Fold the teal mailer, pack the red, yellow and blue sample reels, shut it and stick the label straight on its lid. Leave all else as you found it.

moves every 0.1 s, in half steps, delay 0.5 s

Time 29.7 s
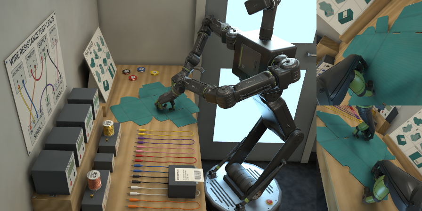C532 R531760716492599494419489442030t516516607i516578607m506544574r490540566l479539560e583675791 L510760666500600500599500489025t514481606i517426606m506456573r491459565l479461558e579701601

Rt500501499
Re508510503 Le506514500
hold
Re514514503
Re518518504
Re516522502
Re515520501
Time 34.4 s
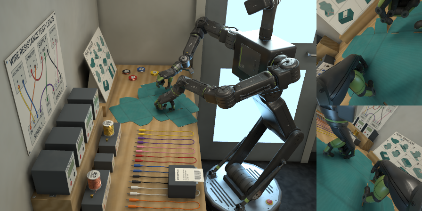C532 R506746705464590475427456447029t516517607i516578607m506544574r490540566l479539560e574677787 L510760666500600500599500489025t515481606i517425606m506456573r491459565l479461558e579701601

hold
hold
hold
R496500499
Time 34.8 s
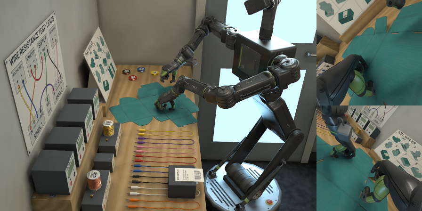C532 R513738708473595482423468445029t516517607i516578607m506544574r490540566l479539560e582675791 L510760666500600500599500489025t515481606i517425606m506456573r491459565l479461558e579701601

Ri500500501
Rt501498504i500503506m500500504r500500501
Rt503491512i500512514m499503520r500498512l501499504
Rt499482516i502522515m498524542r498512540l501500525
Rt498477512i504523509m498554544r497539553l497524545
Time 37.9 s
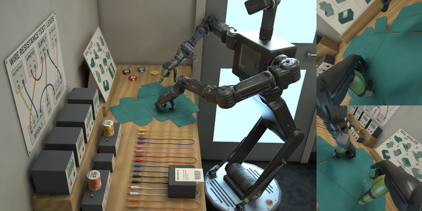C532 R514735708478596484422473444072t515488623i515606624m506543574r490540566l479539560e583675791 L510760666500600500599500489025t514481606i517425606m506456573r491459565l479461558e579701602

R522524499505500493500t500513484i500490485
R511522504t500507489i500497493
R509522503501500496500t500505492i500499498
R508522503501500496500t499502499i500498499m500500499
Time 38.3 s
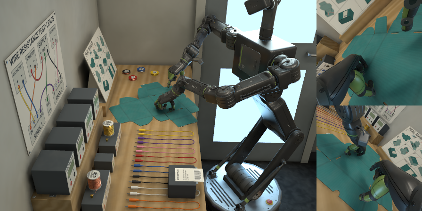C532 R527741705485598490422482441054t515499624i515593625m506543574r490540566l479539560e583675791 L510760666500600500599500489025t514481606i517425606m506456573r491459565l479461558e579701602

R506522502t500502498i500500499m501500500
R502520501503500499500
R498520499i500501500
R496520499m499500500
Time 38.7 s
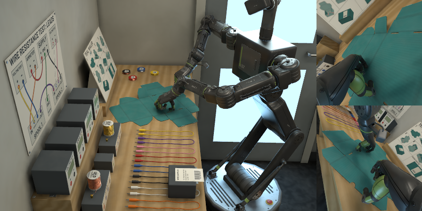C532 R535748705490599493421488439031t516514610i516578608m506543574r490540566l479539560e581675791 L510760666500600500599500489025t514481606i517425606m506456573r491459565l479461558e579701602

R496518499m499500500
R497518497
R496518499
R496512499
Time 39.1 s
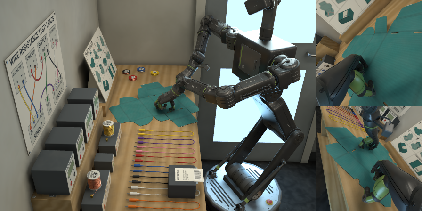C532 R537752706491599494421489439029t516517607i516577607m507543574r490540566l479539560e580675790 L510760666500600500599500489025t514481606i517425606m506456573r491459565l479461558e579701602

hold
hold
hold
R496502499
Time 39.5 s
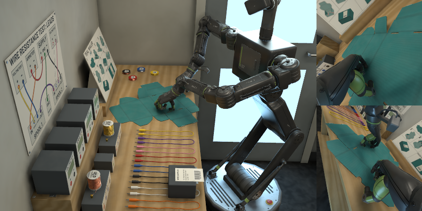C532 R537756706491599494421490439029t516517607i516578607m506543574r490540566l479539560e578676789 L510760666500600500599500489025t514481606i517425606m506456573r491459565l479461558e579701602

R496506499
R497510497
R497512497
R496512499
R496512499
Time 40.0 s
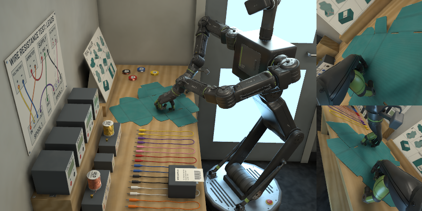C532 R537758706491599494421490439029t516517607i516578607m506543574r490540566l479539560e577676789 L510760666500600500599500489025t514481606i517425606m506456573r491459565l479461558e579701602

R496500499
Rt501499500
hold
hold
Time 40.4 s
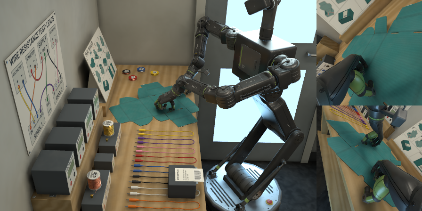C532 R537760706491599494421490439029t516517607i516578607m506543574r490540566l479539560e576677788 L510760666500600500599500489025t514481606i517425606m506456573r491459565l479461558e579701602

hold
hold
hold
R492500497
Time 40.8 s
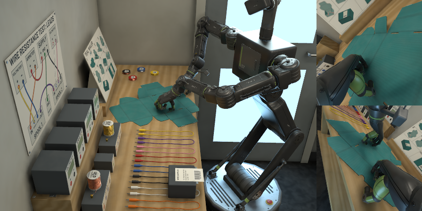C532 R537760706492599494421490439029t516517607i516578607m506543574r490540566l479539560e575677788 L510760666500600500599500489025t514481606i517425606m506456573r491459565l479461558e579701602

R489500496
R486500493
R486502493
R487502493
R487500493
R485500495498500499500
R498502499500500500500
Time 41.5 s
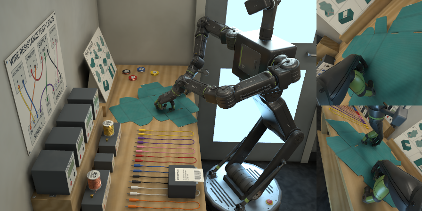C532 R537760706491599494421490439029t516516607i516578607m506543574r490540566l479539560e575677788 L510760666500600500599500489025t514481606i517425606m506456573r491459565l479461558e579701602

R500502500t499502499
hold
Rt499501500
hold
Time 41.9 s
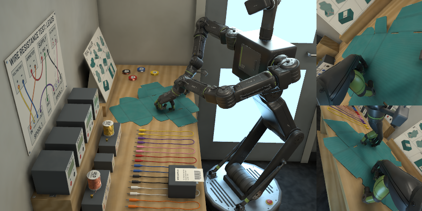C532 R535760705492599494421490439030t516515607i516578607m506543574r490540566l479539560e573677787 L510760666500600500599500489025t514481606i517425606m506456573r491459565l479461558e579701602

hold
R491500497498500499500
R487500493
R487496493
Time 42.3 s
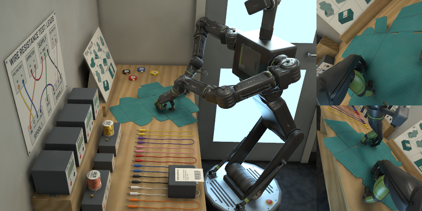C532 R535760705491599494421490439029t516516607i516578607m506543574r490540566l479539560e573677787 L510760666500600500599500489025t514481606i517425606m506456573r491459565l479461558e579701602

R487492493t499502499
R487488493500498500500 L502540494
R488484492t499503498
R486478491t499504498
R483472489
R479468486t499504497
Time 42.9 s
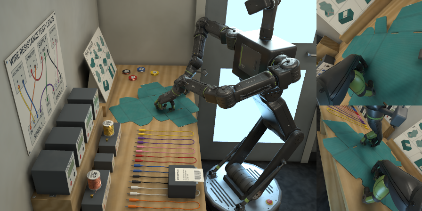C532 R535760704492599493421490440030t516515608i516578607m506543574r490540566l479539560e573677787 L510760666500600500599500489025t514481606i516425606m506456573r491459565l479461558e579701602

R476468483t500505497
R473468480
R469472478t501505497
R468478478
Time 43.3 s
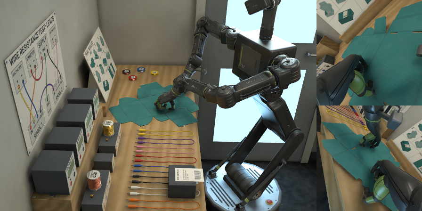C532 R534757704492599493421490439031t515515608i516578607m506543574r490540566l479539560e574677788 L509760666500600500599500489025t514480606i516425606m506456573r491459565l479461558e579701602

R463482478t502505497
R458486476497500503500
R454490475494500506500
R458498476492500512500
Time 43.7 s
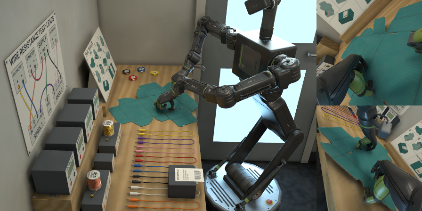C532 R531750703492599494421490439030t514515607i516578607m506543574r490540566l479539560e575676788 L509760666499600500599501489025t514480606i516425606m506456573r491459565l479461558e579701602

R462498480488500515500t501499499 L505542493
R467498484485500518500t500498500
R469500487484500522500 L505540493
R469504487484500522500t500497500
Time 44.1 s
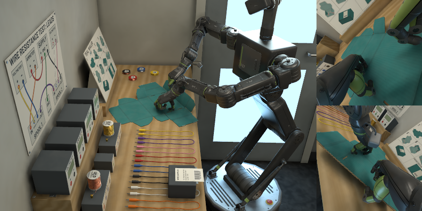C532 R526745701492599493421490439028t515517606i516578607m506543574r490540566l479539560e572676787 L509760666499600500599501489025t514480605i516424606m506456573r491459565l479461558e579701602

R472508488484500522500t499497500
R476512491487502519500
R480514491488500515500t498497500
R482516491
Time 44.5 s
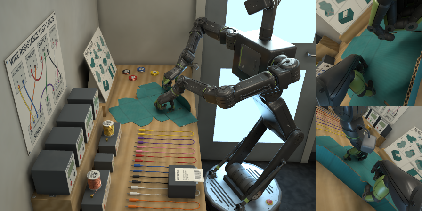C532 R517744696482597485423476441025t517520605i516578607m506543574r490540566l479539560e569677785 L509760666500600500599500489025t515480606i516425606m506456573r491459565l479461558e579701602

R486516493t498498500 L505538493
R489512496
R494504500t499498500
R502488505506502496500t499497500
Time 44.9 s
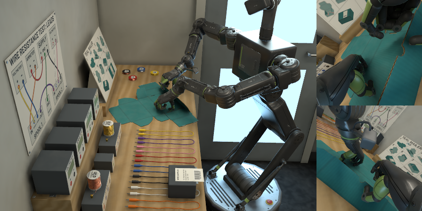C532 R512745693467591474428458445027t517518606i516578607m506543574r490540566l479539560e568679784 L509760666500600500599500489025t515480606i516425606m506456573r491459565l479461558e579701602

R516474510510502489500
R528464512512500485500
R534460512512498485500t499500499
R526460509512500485500
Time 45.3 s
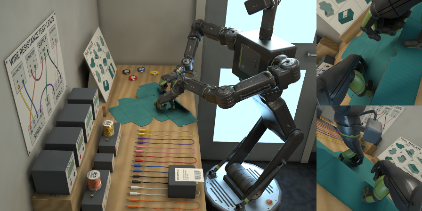C532 R509747692464588471430453446028t516517606i516578607m506543574r490540566l479539560e566680783 L509760666500600500599500489025t515480606i516425606m506456573r491459565l479461558e579701602

R513462505509500486500t500501499
R504478499506498489500t501501500 L505540493
R501494498
hold
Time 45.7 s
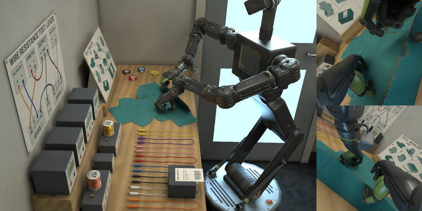C532 R513742695470592476427461444031t515515607i516578607m506543574r490540566l479539560e570677785 L509760666500600500599500489025t515480606i516425606m506456573r491459565l479461558e579701602

hold
hold
hold
hold
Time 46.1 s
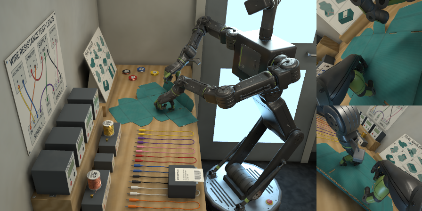C532 R518735697478596482424472441029t515516607i516578607m506543574r490540566l479539560e574675788 L509760666500600500599500489025t515480606i516425606m506456573r491459565l479461558e579701602

R495502496
hold
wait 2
Rt500500501i500501503m500500501
Rt502496508i500507511m500501512r500499504l500499501
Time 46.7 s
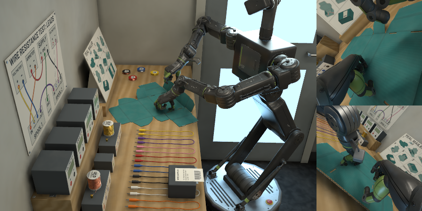C532 R518735697479596482424472441029t516516607i516578607m506543574r490540566l479539560e574675788 L509760666500600500599500489025t515480606i516425606m506456573r491459565l479461558e579701602

Rt502487515i502517516m499511532r499503526l501497513
Rt499477515i503523513m498540546r497528550l499509537
Rt497478508i504515506m498559536r496561548l494542546
Rt500486501i504505501m499550517r498559527l492562528
Rt500494498i502503499m500522501r501534505l495551506
Rt500497499m500509499r501514498l499526495
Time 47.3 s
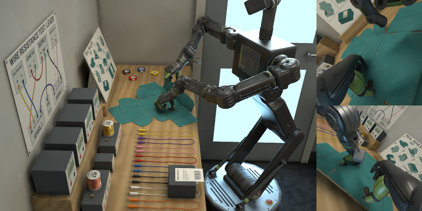C532 R518735696479596482424472441034t517514612i516583616m506543582r490539569l479538561e574675788 L509760666500600500599500489025t515480606i516425606m506456573r491459565l479461558e579701602

Rr500508499l500508496
Rr500506499l500505497
R498500499503502499500 L505536493
R501498509505506491500 L505522493
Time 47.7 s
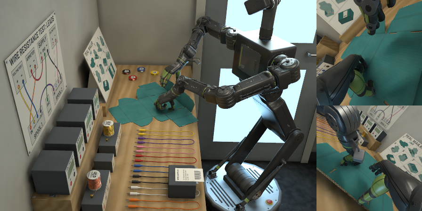C532 R518735696479596482424472441096t516490624i520600626m504602626r487597623l472587609e574675788 L509760666500600500599500489025t515480606i516425606m506456573r491459565l479461558e579701602

R504494518510512484500 L508502490500498500500
R506492524514516479500 L528474476500492500500
R511490523514516479500 L549446458500484500500
R515488522514514479500 L559426453501482503500t500501500m500500501r500500501l500500501
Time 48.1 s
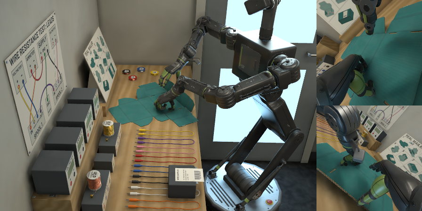C532 R518735697479596483424473441096t515487623i521604625m504607625r488607622l473600604e574675788 L509760666500600500599500489025t515480606i516425606m506456573r491459565l479461558e579701602

R515496522513512481500 L562426456499482502500t500501500e509470446
R505532515508508488500 L562438480498482512500e505478468
R497566503 L563450501498482525500e502490488
R496576499 L562456511496482530500
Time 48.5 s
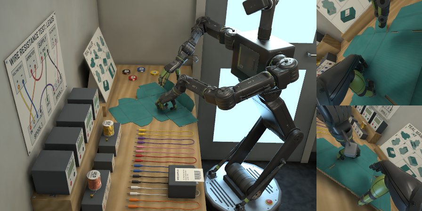C532 R519734702490599492416487447096t515487623i521604625m504607625r488607622l473602604e574675788 L513757663500600500600500493028t516482607i516423608m506456573r491459565l479461558e580701598

R497570497 L558458510496482528500
R501552498 L538472505498488518500
R503534497 L516490502
R501518498
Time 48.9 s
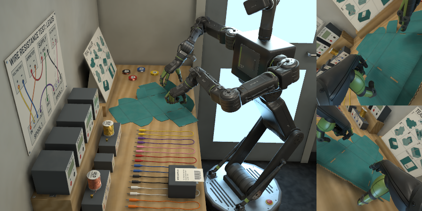C532 R521738705500600499412500453096t515487623i521604625m504607625r488607622l473602604e573675787 L526742657493600499600507507029t516483607i516423608m506456574r491459566l479461559e582696586

R501504498
hold
hold
hold
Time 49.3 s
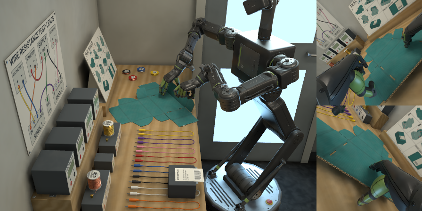C532 R520752705501600499412500453096t515488623i521604625m504607625r488607622l473602604e568677784 L534735658476597496595524517029t516483607i516423608m506456574r491459566l479461559e582696587

hold
R504498499
R506496500
R506494500 L503500499
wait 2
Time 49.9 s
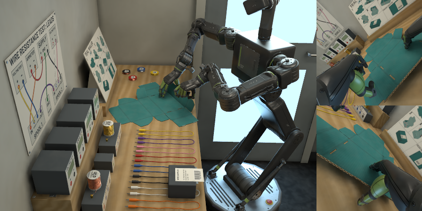C532 R519754705500600499412500453096t515487623i521604625m504607625r488607622l473602604e567678784 L534736658476597496596524517029t516483607i516423608m506456574r491459566l479461559e581696588

hold
hold
R503500499
R503508499
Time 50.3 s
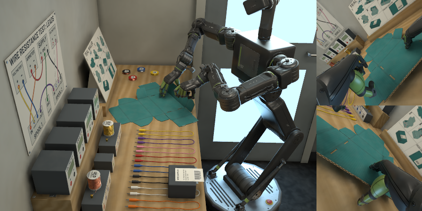C532 R520753705500600499412500453096t515487623i521604625m504607625r488607622l473602604e568678784 L534736658476597496596524517029t516483607i516423608m506456574r491459566l479461559e581696588

R503518499
R503518499
R504516501
R504518501m501500501
R504520501
Rt500501500
hold
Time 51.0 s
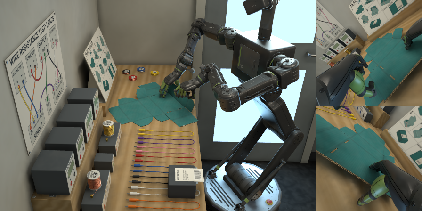C532 R520755705500600499412500453096t515487623i521604625m503606625r488607622l473602604e567678784 L534736658476597496596524517029t516483607i516423608m506456574r491459566l479461559e582696588

Rm501501502
hold
R504518501
R504520501t503515501m501501502
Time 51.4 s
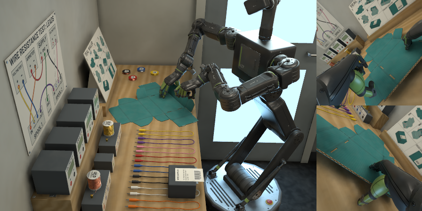C532 R520756705497600498412496453096t515487623i521604625m503606624r488607622l473602604e567679784 L535736658476597496596524517029t516483607i516423608m506456574r491459566l479461559e581696588

Rt504524503
Rt504531502
R503522499t503530500
Rt503530499
Rt504531496 L496500499
R500524500t504531493
